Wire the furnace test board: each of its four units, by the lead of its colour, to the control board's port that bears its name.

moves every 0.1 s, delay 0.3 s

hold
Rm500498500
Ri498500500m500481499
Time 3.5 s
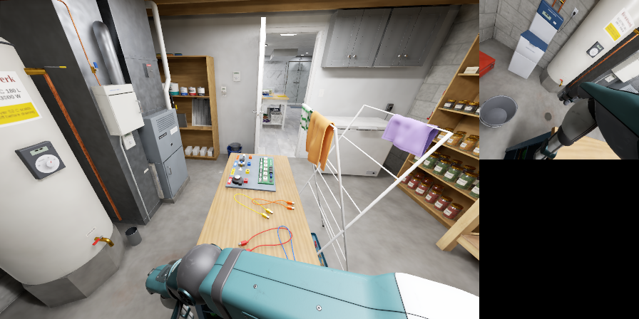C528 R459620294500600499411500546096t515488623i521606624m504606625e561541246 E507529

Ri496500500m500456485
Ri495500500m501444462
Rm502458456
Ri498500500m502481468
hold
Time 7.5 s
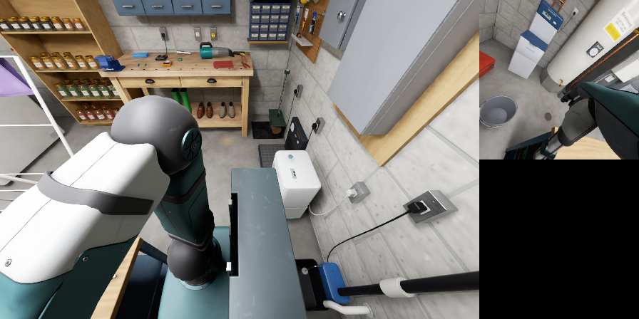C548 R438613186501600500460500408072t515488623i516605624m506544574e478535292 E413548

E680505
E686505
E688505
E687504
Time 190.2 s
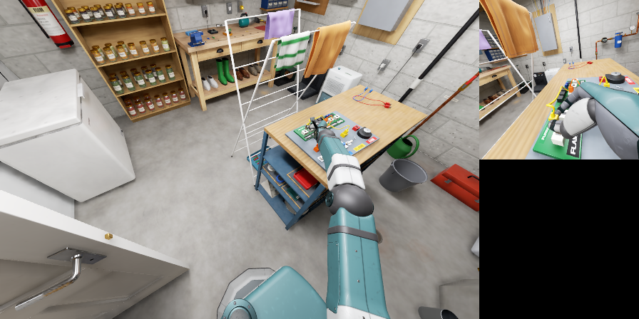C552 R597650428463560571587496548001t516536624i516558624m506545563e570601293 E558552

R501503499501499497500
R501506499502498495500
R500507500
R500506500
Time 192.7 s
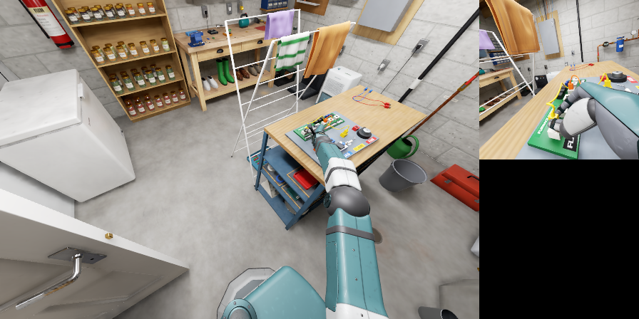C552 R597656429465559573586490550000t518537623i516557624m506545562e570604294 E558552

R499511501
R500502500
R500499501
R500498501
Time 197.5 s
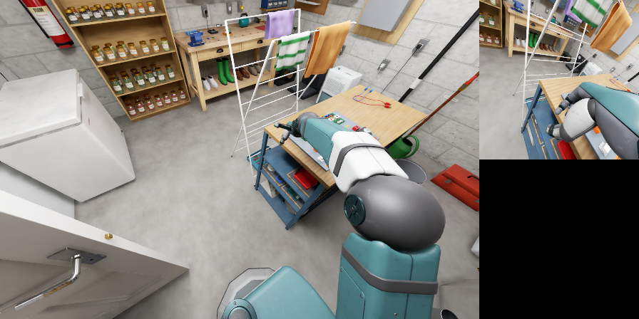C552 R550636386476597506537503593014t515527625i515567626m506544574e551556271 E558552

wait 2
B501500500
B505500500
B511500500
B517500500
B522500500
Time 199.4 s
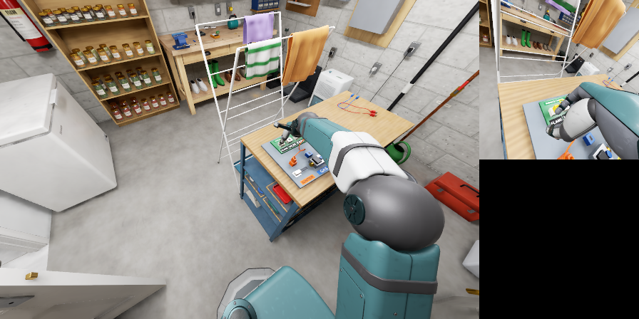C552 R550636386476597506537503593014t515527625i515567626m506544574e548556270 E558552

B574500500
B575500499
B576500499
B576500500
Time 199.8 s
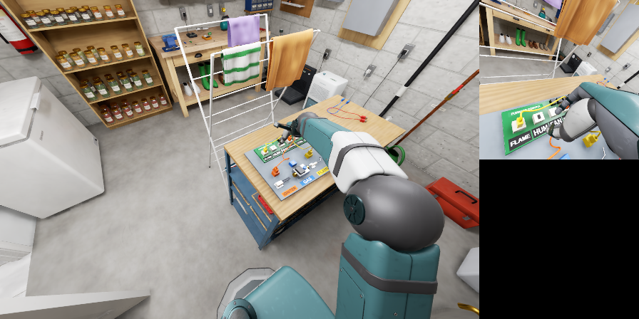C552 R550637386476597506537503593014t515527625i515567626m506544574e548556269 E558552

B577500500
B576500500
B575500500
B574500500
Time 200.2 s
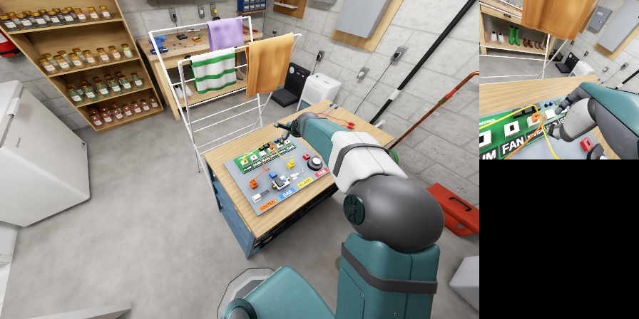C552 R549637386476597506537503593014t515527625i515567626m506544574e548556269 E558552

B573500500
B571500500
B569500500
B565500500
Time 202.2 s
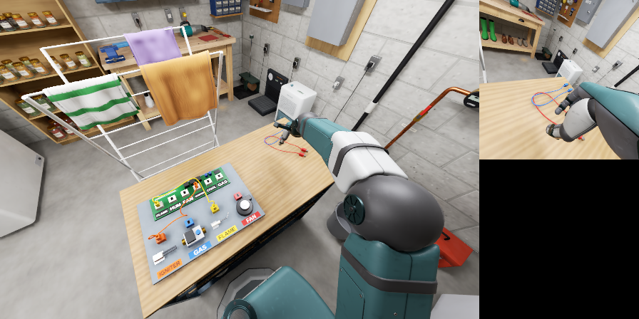C552 R549637386476597506537503593014t515527625i515567626m506544574e551556271 E558552

hold
R517500508500503500500
R535500518500505500500
R550501525500507500500
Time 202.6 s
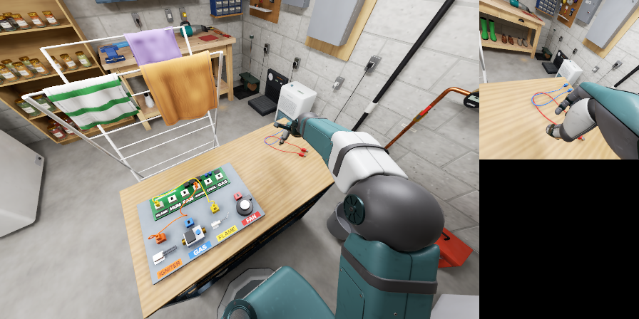C552 R549637386476597506537503593014t515527625i515567626m506544574e551556271 E558552

R556501528500508500500
R558502528500508500500
R557508528501507500500
R548525523501506500500
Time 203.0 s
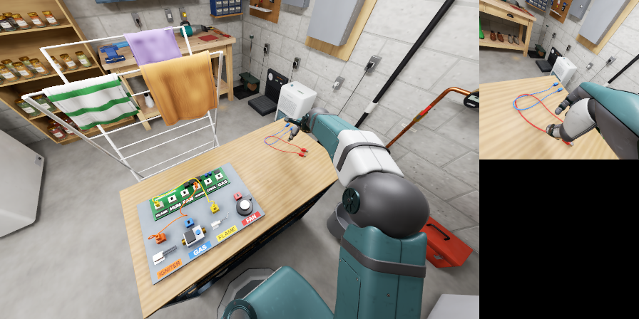C552 R568637396476597508546504589014t515527625i515567626m506544574e558565279 E558552

R536541517501504500500
R523545510501503500500
R513539506
R506522502
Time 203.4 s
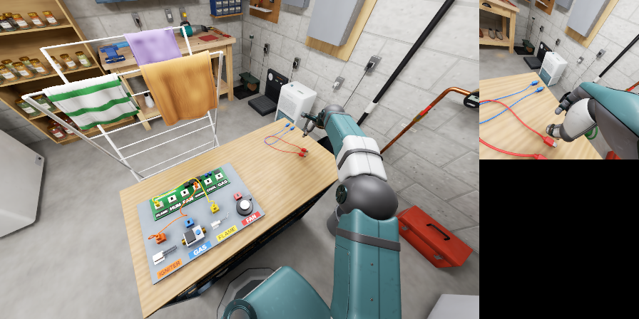C552 R586644405477597510553504585014t515527625i515567626m506544574e565580286 E558552

hold
hold
R500499500500500500500
hold
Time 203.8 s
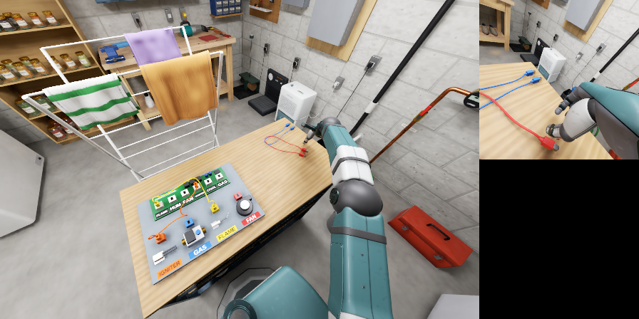C552 R590657407477597511555503584014t515527625i515567626m506544574e568591290 E558552

R500500500
hold
hold
R501499500
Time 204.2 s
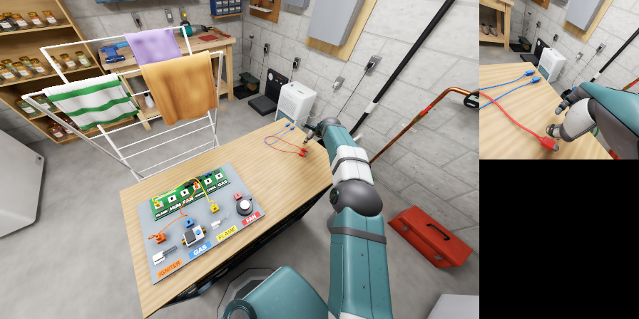C552 R590657407477597511555503584014t515527625i515567626m506544574e568592291 E558552

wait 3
R500508491i500499500
R499516482
R498519480
R498520485t500502500i500498500
R498519492t500506499i500494499m500500499
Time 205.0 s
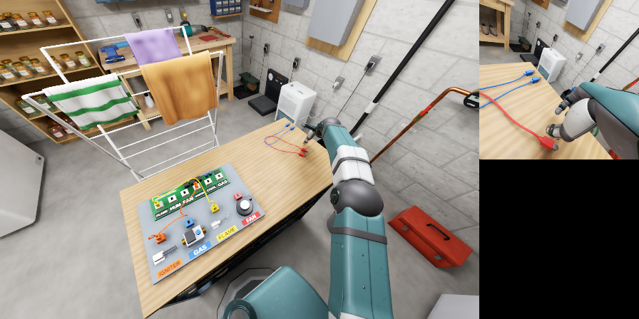C552 R591659405478597511555503584014t515527625i515567626m506544574e568587289 E558552

R499514497t500505500i500494500m500499500
R499508500t500505500i500495500m500499500
Rt500504500i500496500
R500500500t500505500i501494500
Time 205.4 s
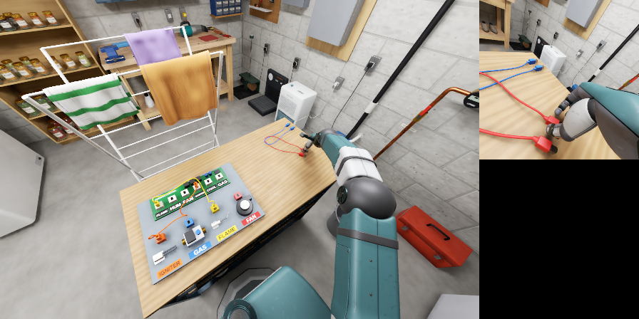C552 R590666400478597511555503583011t515529625i516565626m506544574e568584288 E558552

Rt500505500i501494500m500501500
Rt500503499i500497499
Rt501506497i501493497m500500498
Rt501508497i501492497m500500497
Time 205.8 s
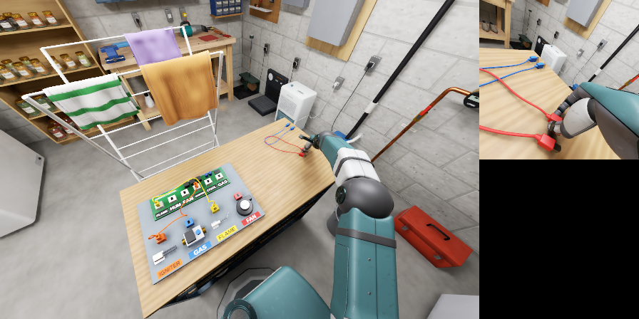C552 R590668400478597511555503584002t515534625i516559626m506543574e568585288 E558552

R500500500500499500500t501509497i502491497
R500501500497494496500m500500497
R499502501494488492500m500500497
R498502502493482489500m500500497
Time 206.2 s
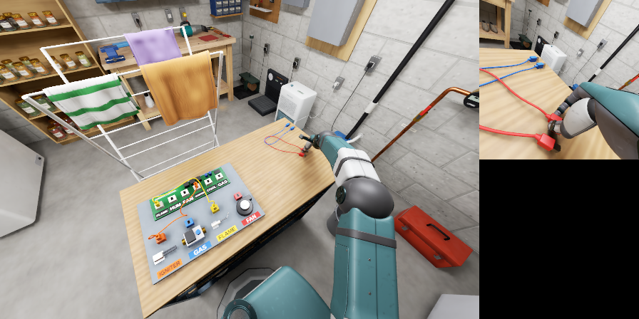C552 R590668400478597511555503584001t515534624i516558626m506543573e568585288 E558552

R497501502493479488500
R497502502493478487500t500509498m500500497
R497502501494477486500
R496502501495476486500
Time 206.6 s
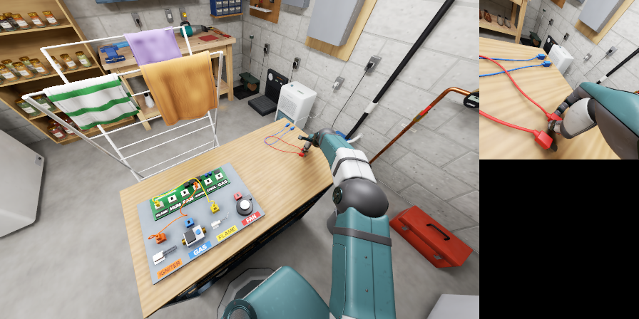C552 R590668400486599502541504591001t516534624i517558625m506544569e568589290 E558552

R496502500496476486500m500500497
R496503499498477486500
R496503498500477485500
R496503498501477485500m500501498
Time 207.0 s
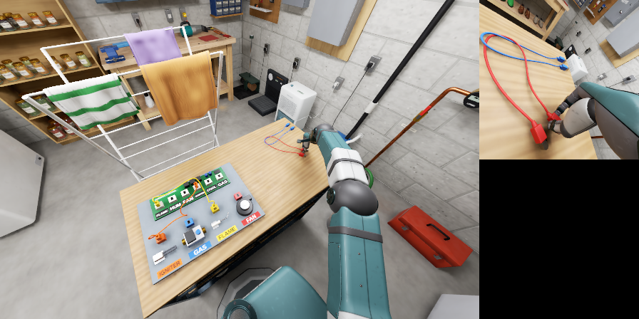C552 R589668400507599492511507599001t516534625i517558625m506544566e567593292 E558552

R496504498502478484500
R497504497504478483500
R497504496505479483500
R497505496507481483500
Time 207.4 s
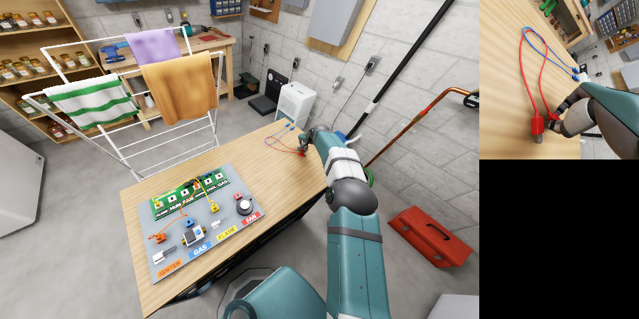C552 R589668400531595498479509598002t516534625i516558625m507544564e565590291 E558552

R497505496508483483500
R498505496508486484500
R499504497507489487500
R500503498504494493500
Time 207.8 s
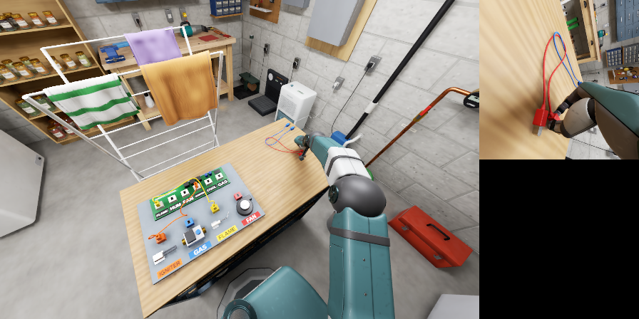C552 R588668400553582521452509587002t515534625i516558625m507545563e562581288 E558552

R500503499
hold
R500502499500500500500
hold
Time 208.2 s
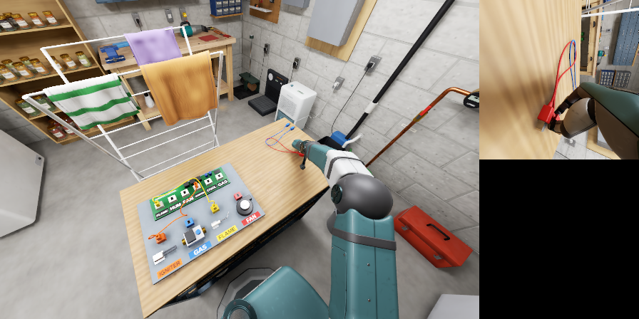C552 R588669400561572534442510581002t515534625i516558625m507545563e562579287 E558552

hold
R501484500t502511497i501490497
R501464500t502516495i502486495
R500446499500501501500t502517494i502484494
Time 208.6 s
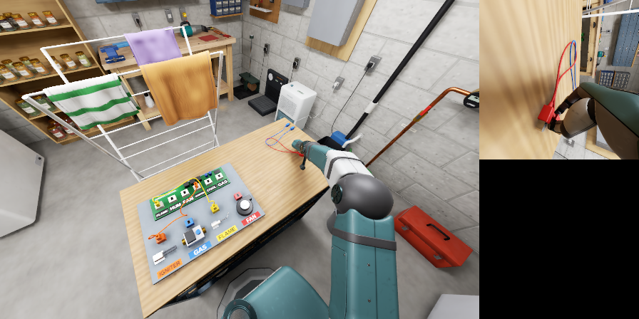C552 R588669400561571535442510581002t515534625i516558625m507545563e562578287 E558552

R500440499501503504500
R500443499503508509500
R501453498505514516500
R502471498506518521500
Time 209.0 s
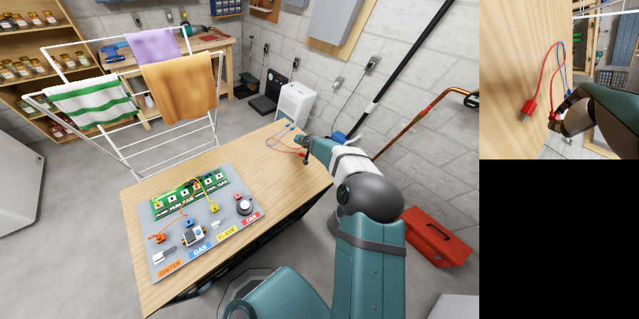C552 R588653399560572534443510581001t516535624i516558626m507545563e561569281 E558552

R502488498507520523500
R502498498507520523500
R501499497508519522500
R501499497506516519500
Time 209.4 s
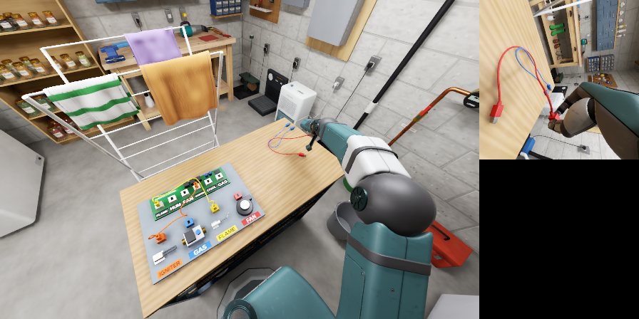C552 R588637399548583528461492592001t516536624i516558626m507545563e561563277 E558552

R501499498505512515500
R501500499503507508500
hold
hold
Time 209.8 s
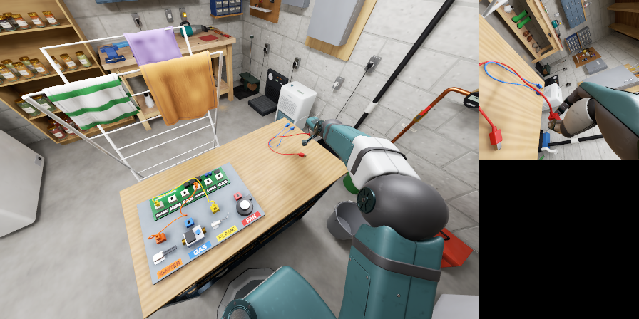C552 R588636398530592527488476596001t515536624i516558626m507545563e562562276 E558552

hold
hold
hold
R508517498493497496500
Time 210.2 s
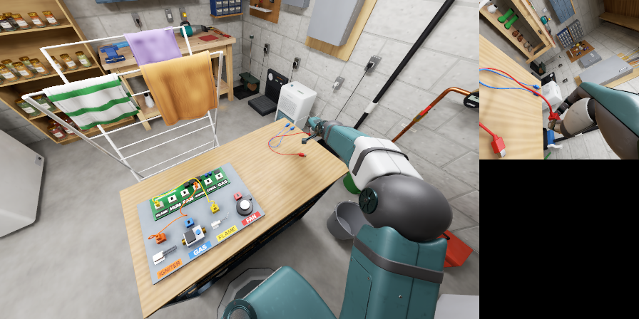C552 R588636397525593527496473596001t515536624i516558626m507545563e562562275 E558552

R517535497486494492500t502514495i503486495
R524549497482491490500t501512496i502487496
R526551496481490490500t501511496i502488496
R523547495484490492500t501510497i501489496
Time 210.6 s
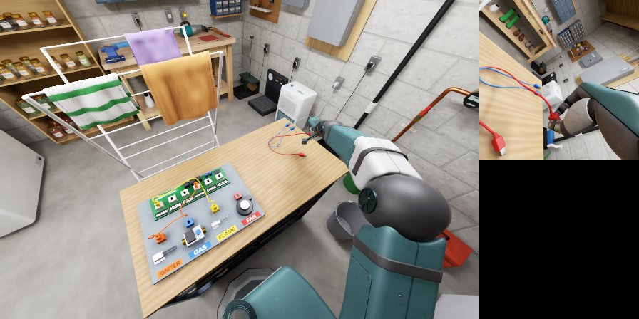C552 R590641397528593522492479598001t515536624i516558626m507545563e564566278 E558552

R518540496488492494500
R510531497493495497500t502510497i502490497
R504522499497497498500t502509497
R500511499501494495500i501491497
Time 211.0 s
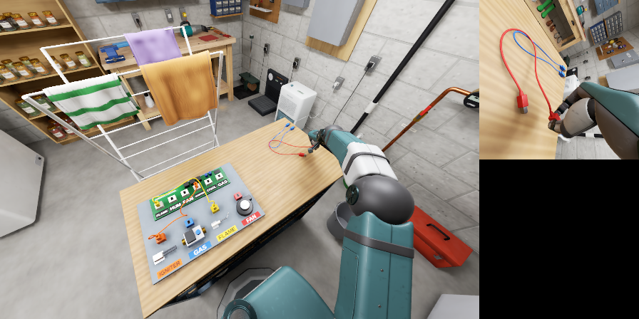C552 R599659395537593505478503598001t515535624i516558626m507545563e568577284 E558552

R498505498504489490500
R498505497505485486500
R498505496507483483500i501493498
R498505496509483481500
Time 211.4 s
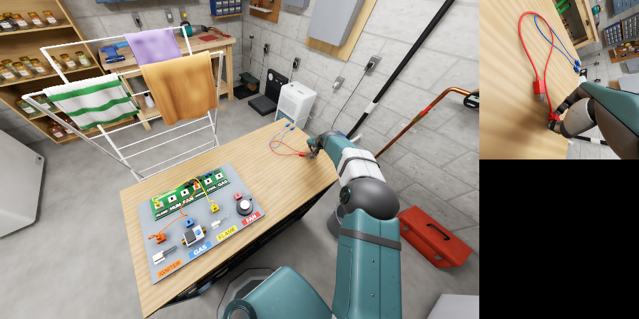C552 R602668394542591503471510595002t516534624i516557626m507545563e569583287 E558552

R498505496509485481500t501510498
R498505497509488484500
R498505497508492487500
R499503498504495492500
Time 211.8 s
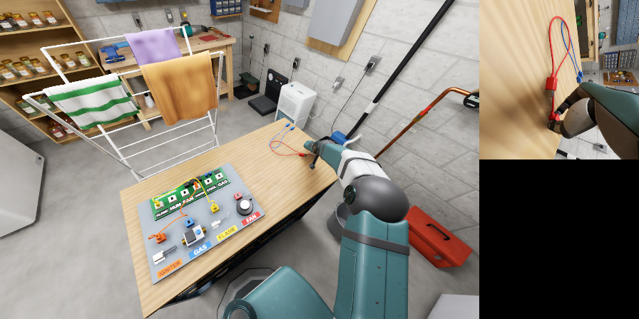C552 R602669394561574527451510586002t516534624i516558626m507545563e567576284 E558552

R500502499501498497500
hold
hold
R500484500t500510496i502489496
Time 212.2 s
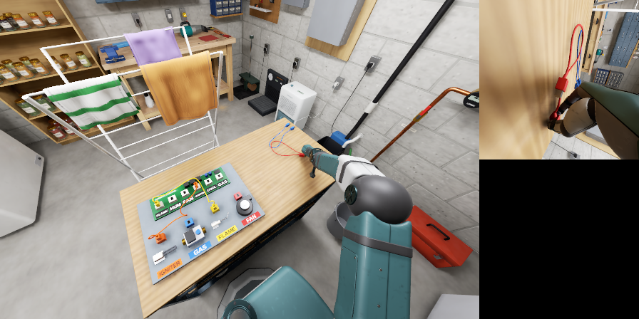C552 R601669393569561540443511582002t516535625i516558626m507545563e567576284 E558552

R500464500t501516494i503484494m500500501
R500446500500501502500i503483494
R500441499501503504500t501517494
R500443499503507509500
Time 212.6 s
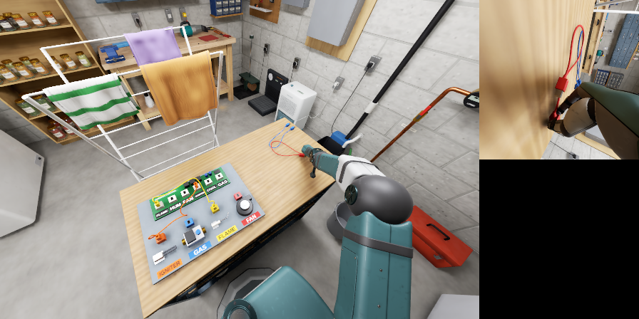C552 R601667393569561540443511582002t516535625i516558626m507545563e566574283 E558552

R500451499504511516500
R500469499506515521500
R501487500507517524500
R501497500507518525500
